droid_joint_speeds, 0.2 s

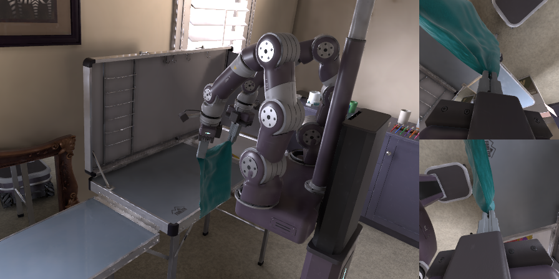R joints -23 -19 32 119 0 38 -67, 319 -82 1064, 16 7 -99, 99 -1 16, 2. L joints -15 -12 17 131 0 34 -129, 318 116 1062, 17 -5 -98, -57 81 -13, 6. Torso joints 720. Base. Camera -323 1068 1580, 50 -78 -37, -81 -58 11

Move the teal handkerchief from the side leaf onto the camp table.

[-0.03, 0.01, 0.00, -0.01, -0.02, 0.00, 0.04, 0.99, 0.03, -0.01, 0.00, 0.01, 0.02, 0.00, -0.04, 0.96, 0.000, -0.043, -0.194, 0.00]
